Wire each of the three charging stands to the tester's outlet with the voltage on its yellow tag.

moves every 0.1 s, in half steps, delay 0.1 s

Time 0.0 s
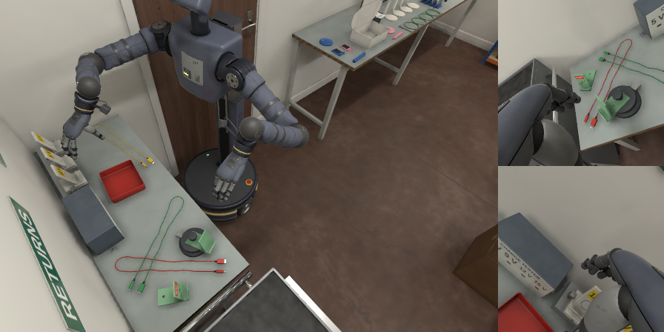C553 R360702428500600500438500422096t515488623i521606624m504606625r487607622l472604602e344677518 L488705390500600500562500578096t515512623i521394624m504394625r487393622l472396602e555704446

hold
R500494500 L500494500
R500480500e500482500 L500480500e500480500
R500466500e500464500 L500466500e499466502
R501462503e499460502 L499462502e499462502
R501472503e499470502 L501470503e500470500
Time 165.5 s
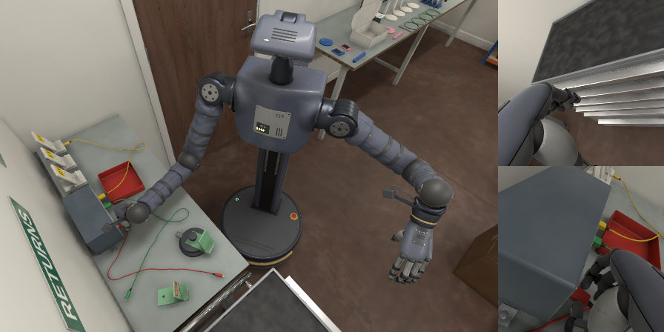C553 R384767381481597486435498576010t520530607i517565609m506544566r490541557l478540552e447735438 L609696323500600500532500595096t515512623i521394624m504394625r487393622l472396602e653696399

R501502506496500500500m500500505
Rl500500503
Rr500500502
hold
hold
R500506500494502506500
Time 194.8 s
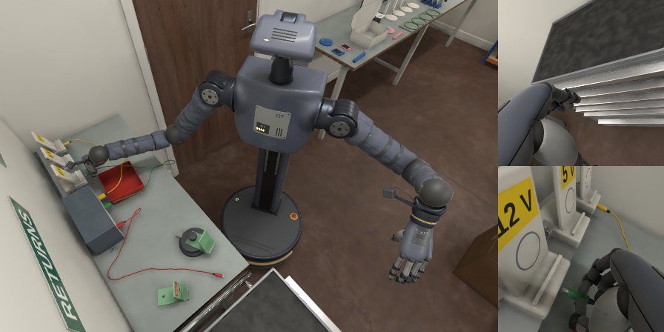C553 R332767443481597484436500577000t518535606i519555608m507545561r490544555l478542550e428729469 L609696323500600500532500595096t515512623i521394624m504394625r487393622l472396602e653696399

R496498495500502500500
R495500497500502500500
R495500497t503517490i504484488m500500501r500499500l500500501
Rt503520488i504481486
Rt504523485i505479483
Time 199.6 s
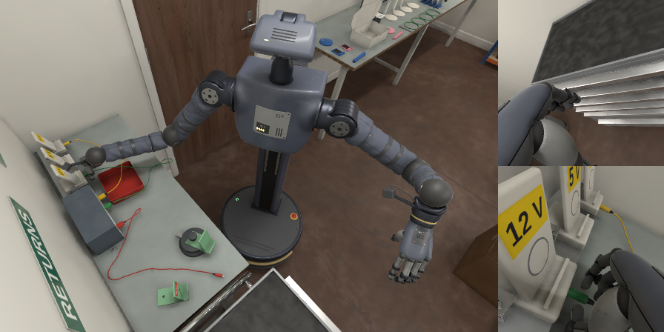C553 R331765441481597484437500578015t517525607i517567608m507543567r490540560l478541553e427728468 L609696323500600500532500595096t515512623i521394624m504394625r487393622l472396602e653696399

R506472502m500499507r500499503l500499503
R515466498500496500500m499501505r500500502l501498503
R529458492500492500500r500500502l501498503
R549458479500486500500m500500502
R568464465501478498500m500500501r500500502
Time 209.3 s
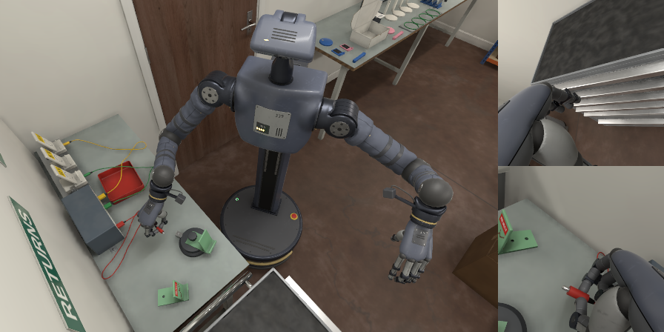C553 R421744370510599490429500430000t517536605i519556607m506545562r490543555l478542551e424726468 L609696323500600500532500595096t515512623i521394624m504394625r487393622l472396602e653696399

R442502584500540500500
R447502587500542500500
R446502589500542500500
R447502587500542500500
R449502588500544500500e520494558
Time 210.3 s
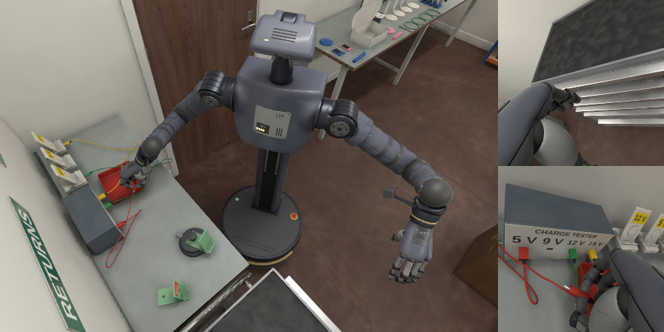C553 R390745417500599484400500502000t518537605i519556607m506545562r490543555l478542551e435725499 L609696323500600500532500595096t515512623i521394624m504394625r487393622l472396602e653696399

R445506586500540500500e525498528
R442508584502538501500e520496525
R440510580502536501500e514498519
R436514578500532500500t504523485i506475480e512500515
R434516577499530502500t503521487i505477482e510498511
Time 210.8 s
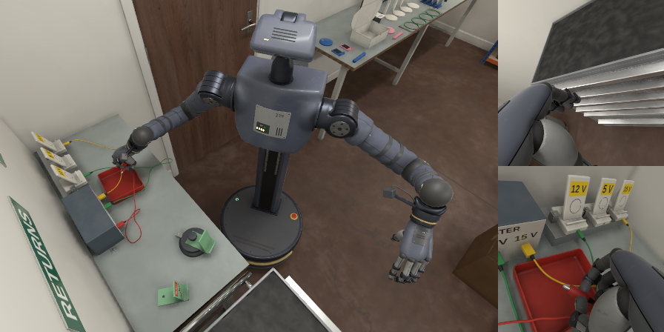C553 R376747438495599484406500534000t518537605i519556607m506545562r490543555l478542551e440724505 L609696323500600500532500595096t515512623i521394624m504394625r487393622l472396602e653696399

R434516577501530503500t503518489i505479484e505498508
R434516577502528501500t503521486i505477481e498498503
R434516577500528500500t504524484i506475479e493496500
R434516574499528502500t503522487i505477482e490494496
R434516574501530503500t504524484i506475479e485494493
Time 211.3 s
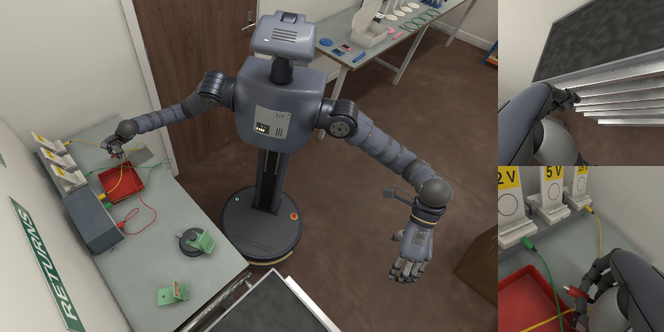C553 R356752461490598486420501560000t518537605i519556607m506545562r490543555l478542551e440723505 L609696323500600500532500595096t515512623i521394624m504394625r487393622l472396602e653696399

R434518574502528501500t505527481i507473476e478494490
R431524567500524500500e473492487
R431530560499522502500t504526481e469490482
R433538542501514503500e468490480
R439544525502506501500e466490476
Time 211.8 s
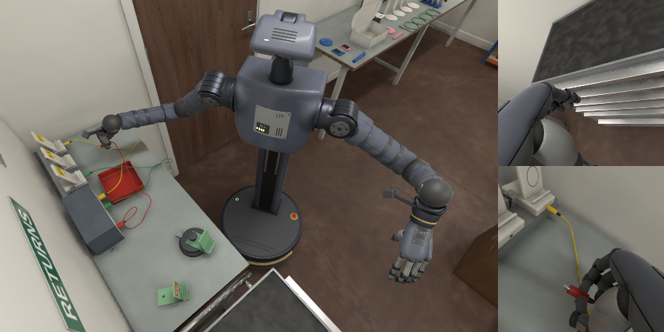C553 R337759478487598488434501575000t518537605i519556607m506545562r490544555l478542551e432721501 L609696323500600500532500595096t515512623i521394624m504394625r487393622l472396602e653696399

R448540507
R454532494
R464522486
R475514484
R488506490t504525483i507474477
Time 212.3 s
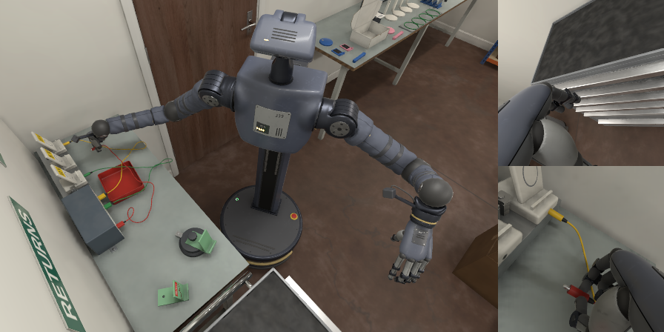C553 R326767477487598488435500576000t518537605i519556607m506545562r490544555l478542551e424719494 L609696323500600500532500595096t515512623i521394624m504394625r487393622l472396602e653696399

Rt503521487i506477481m500500499l500501499
Rt503517490i505480484m500501498r500501498
Rt502513493i504483488
Rt501511495i503485490m501500500r500500499
Rm500499501r500500501
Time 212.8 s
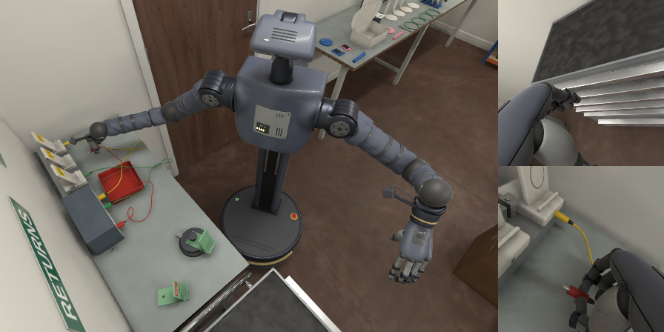C553 R325767477487598488434500576000t518536605i519556607m506546560r490544554l478543550e424719493 L609696323500600500532500595096t515512623i521394624m504394625r487393622l472396602e653696399

hold
hold
R488500490500502500500t502513494m500500501l501499501
R475500479500504500500
R464498470500506500500
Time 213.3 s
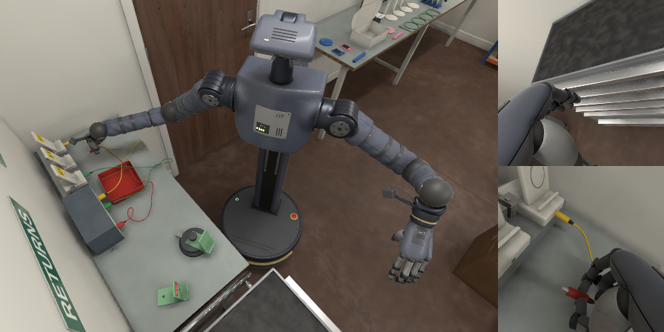C553 R324767475487598488435500576000t517536606i519556607m506545562r490544555l478542550e421718490 L609696323500600500532500595096t515512623i521394624m504394625r487393622l472396602e653696399

R464500467500506500500
R465498469502506501500
R469498473502506501500
R475498479
R484500488500502500500
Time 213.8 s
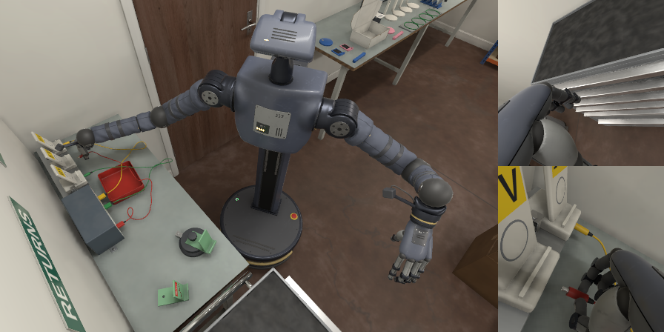C553 R314767467486598490440499580000t517536606i519556607m506545562r490544555l478542550e413713478 L609696323500600500532500595096t515512623i521394624m504394625r487393622l472396602e653696399

R493500493500502500500
hold
R500500500
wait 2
R498500499499500502500
R497500498499502502500
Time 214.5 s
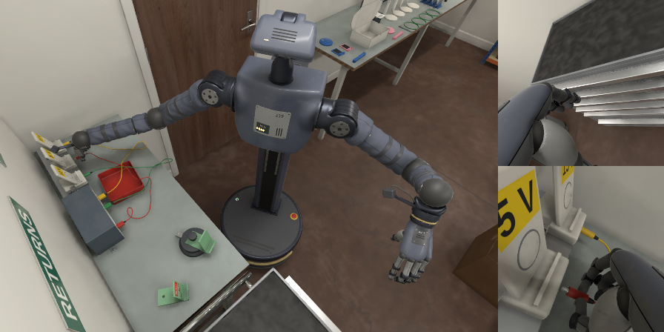C553 R313767466485598490440499580000t517536606i519556607m506545562r490544555l478542550e412712477 L609696323500600500532500595096t515512623i521394624m504394625r487393622l472396602e653696399

R495500497
R494498494500502500500
R496500495500502500500
R496500495500504500500
R495500497t504516491i503483488r500499500
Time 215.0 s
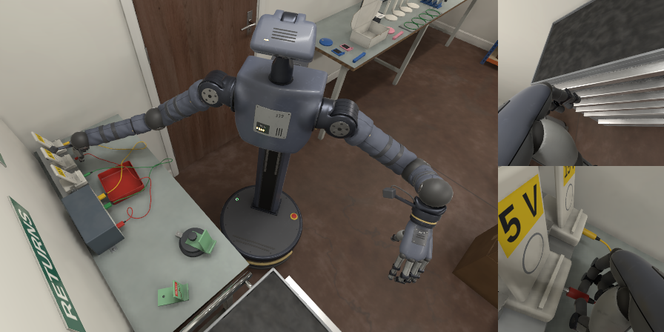C553 R312767465485598490442500581000t517536606i519556607m506545562r490544555l478542550e411711474 L609696323500600500532500595096t515512623i521394624m504394625r487393622l472396602e653696399

Rt505519489i504481485
Rt505522486i505479482
Rt506525484i506477480
Rt506528480i507474476
R497498498501500503500
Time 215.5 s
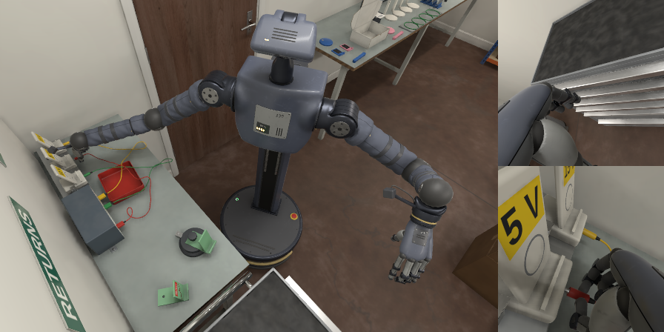C553 R312768465485598490443499582000t517536605i519556607m506545562r490543556l478542550e410711474 L609696323500600500532500595096t515512623i521394624m504394625r487393622l472396602e653696399

R493498496502500504500
R492498495
R492498495502502501500
hold
hold
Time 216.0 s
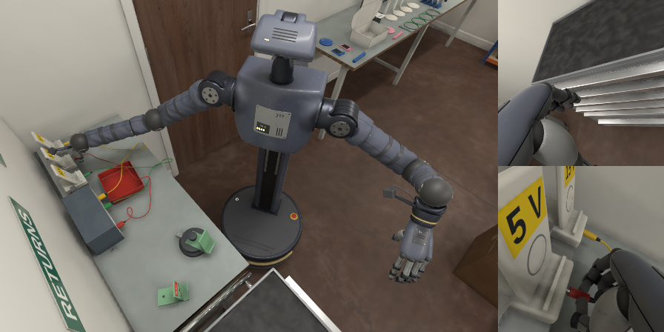C553 R311768465483598492443497582000t516537605i519556607m506545562r490543556l478542550e410711473 L609696323500600500532500595096t515512623i521394624m504394625r487393622l472396602e653696399

R493496493
R490496489501502503500
hold
hold
R493496493500500500500
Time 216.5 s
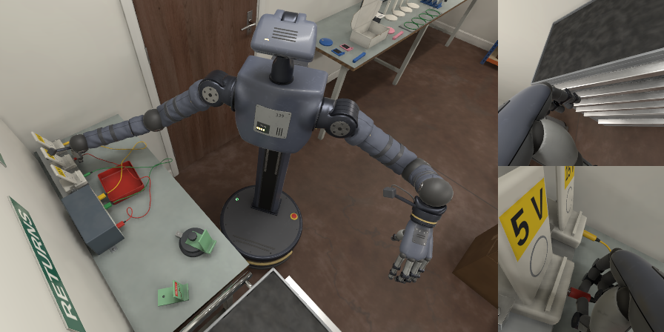C553 R311767464482598493444496583000t516537605i519556607m506545562r490543556l478542550e410711472 L609696323500600500532500595096t515512623i521394624m504394625r487393622l472396602e653696399

hold
hold
R489496491
R489496488499502502500
hold
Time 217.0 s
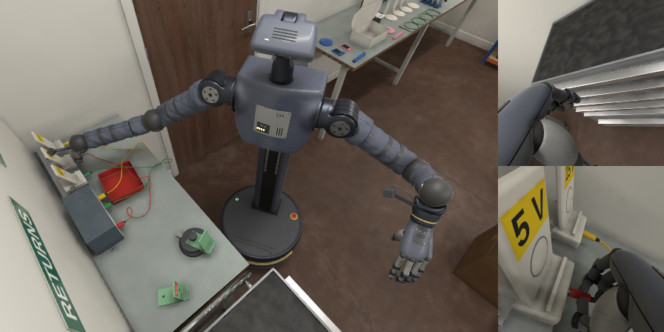C553 R310767464483598493445496583000t516537605i519556607m506545562r490543556l478542550e409710470 L609696324500600500532500595096t515512623i521394624m504394625r487393622l472396602e653696399

hold
hold
R492496490500498500500
R490496489
hold
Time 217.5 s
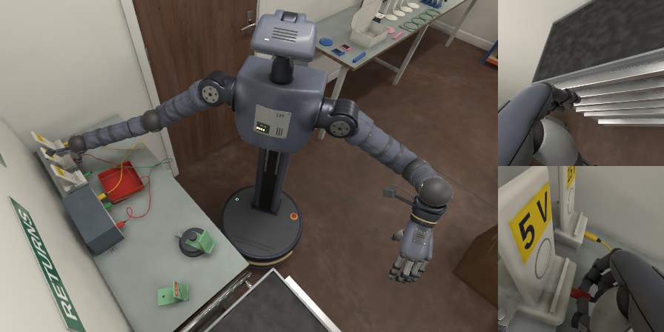C553 R310767463483598493445496584000t515537605i519556607m506545562r490543556l478542550e409710470 L609696324500600500532500595096t515512623i521394624m504394625r487393622l472396602e653696399

hold
R493498493497496501500
R495498497496494500500
R497498501497492498500
R501498503497492498500
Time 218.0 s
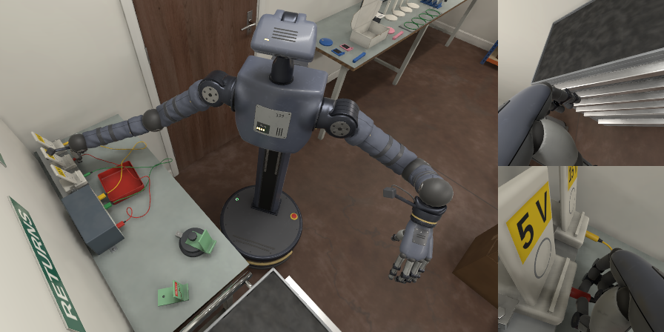C553 R310767463484598490442499581000t516537605i519556607m506545562r490543556l478542550e410710472 L609696323500600500532500595096t515512623i521394624m504394625r487393622l472396602e653696399

R501500503t508526481
R502500501
R501500503 L498500499
Rt506525482i507475477
hold
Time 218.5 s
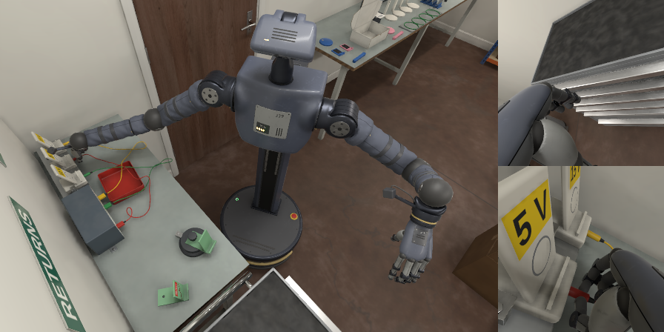C553 R311767464484598489441499580000t518537605i519556607m506545562r490543556l478542550e410711473 L609696323500600500532500595096t515512623i521394624m504394625r487393622l472396602e653696399

Rt506527481i507474476
Rt504521487i505479483
Rt502508496i502491495
R500500500t500499500i500501500
Rt500498500i499502500
R499500497t500497500i499503500 L502500501
